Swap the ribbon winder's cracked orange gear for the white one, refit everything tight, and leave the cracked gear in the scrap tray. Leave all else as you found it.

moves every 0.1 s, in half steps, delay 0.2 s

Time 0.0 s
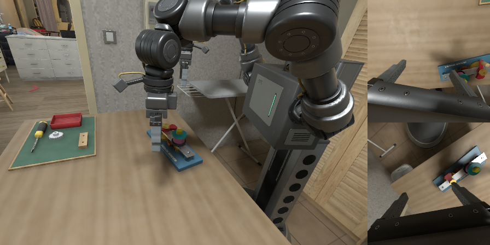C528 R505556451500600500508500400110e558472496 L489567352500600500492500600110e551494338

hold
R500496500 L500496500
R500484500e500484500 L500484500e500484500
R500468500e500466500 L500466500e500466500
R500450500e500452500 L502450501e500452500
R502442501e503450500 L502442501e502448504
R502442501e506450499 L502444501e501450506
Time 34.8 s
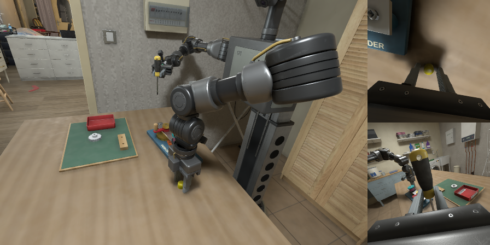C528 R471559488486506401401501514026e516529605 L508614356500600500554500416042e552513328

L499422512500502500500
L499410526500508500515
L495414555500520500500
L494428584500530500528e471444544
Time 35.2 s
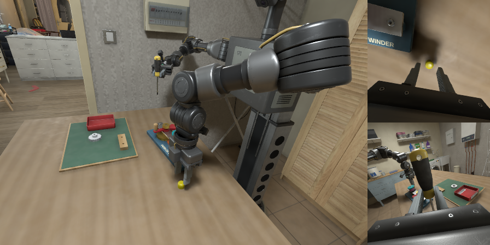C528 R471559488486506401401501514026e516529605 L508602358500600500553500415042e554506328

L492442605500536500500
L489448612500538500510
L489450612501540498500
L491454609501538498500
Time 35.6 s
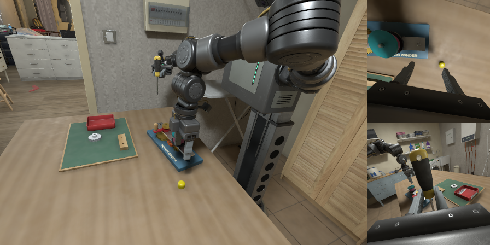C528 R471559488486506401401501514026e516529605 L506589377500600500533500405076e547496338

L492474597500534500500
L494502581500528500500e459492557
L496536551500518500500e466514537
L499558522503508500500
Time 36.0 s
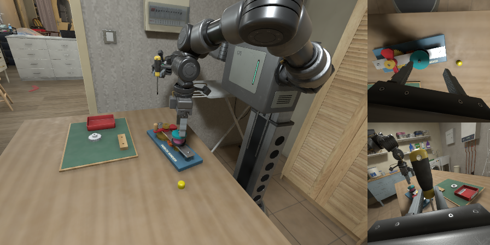C528 R471559488486506401401501514026e516529605 L505584396500600499510499400076e539491351

L502570504
L501568498
L501556498
L499538502
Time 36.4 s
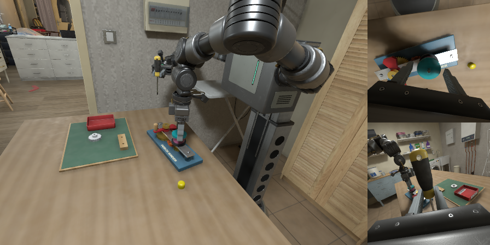C528 R471559487486506401401501514026e516529605 L505596399500600500506500400076e534499353

L499520502499500502500
hold
hold
L501498498500500500460
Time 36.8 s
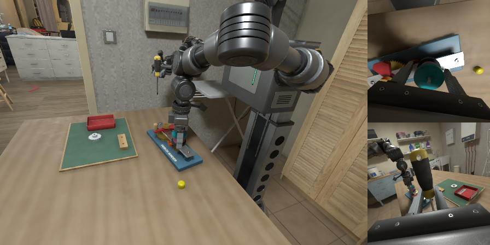C528 R471559488486506401401501514026e516529605 L504601399500600500506500400076e532503353

L500498500500500500460
L500500500500500500460
L500500500500500500460
L500500500500500500490
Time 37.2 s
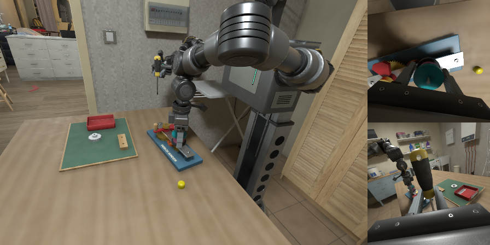C528 R471559488486506401401501514026e516529605 L504601399500600500506500400059e532503353

L500500500500500500490
L500500500500500500490
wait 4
L501486498
L501468498
L500450500
L502440501
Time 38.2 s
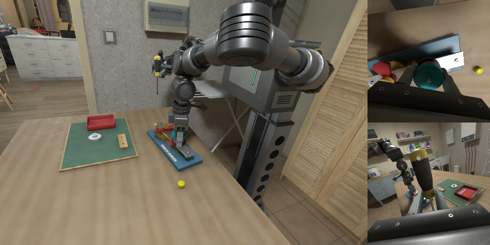C528 R471559488486506401401501514026e516529605 L504600399500600500506500400059e533501352

L500434500e518450503
L501434498e520448502
L502434497
L505442489
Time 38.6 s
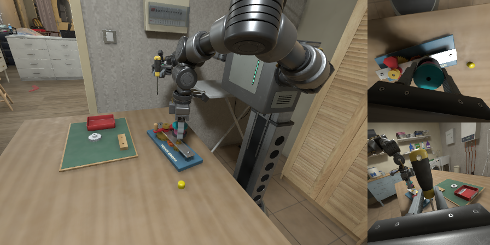C528 R471559488486506401401501514026e516529605 L504588399500600500506500400059e537492353

L512462469
L522492449
L526518435
L528534434
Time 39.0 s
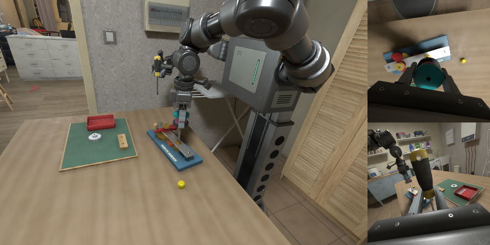C528 R471559488486506401401501514026e516529605 L506579395500600500506500400059e542488348

L528540434
L528540436
L528540436e534526456
L527540438e536524457
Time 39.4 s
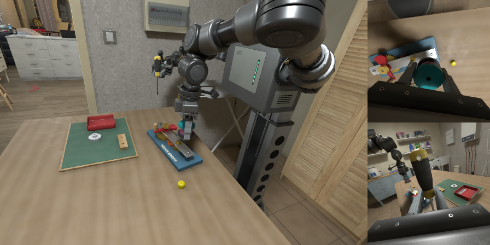C528 R471559488486506401401501514026e516529605 L511585382500600500506500400059e549493338

L528542434e537526458
L526542435
L525546441
L520554451
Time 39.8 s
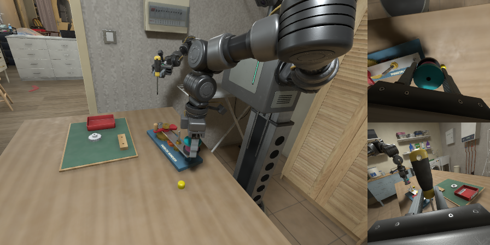C528 R471559488486506401401501514026e516529605 L517593370500600500506500400059e556498329

L514564466
L508568481
L503562492
L500552500
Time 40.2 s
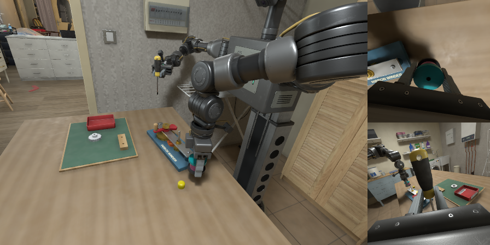C528 R471559488486506401401501514026e516529605 L520604361500600500506500400059e559507325

L500538503e491538499
L502524501e498534496
L500512500
hold
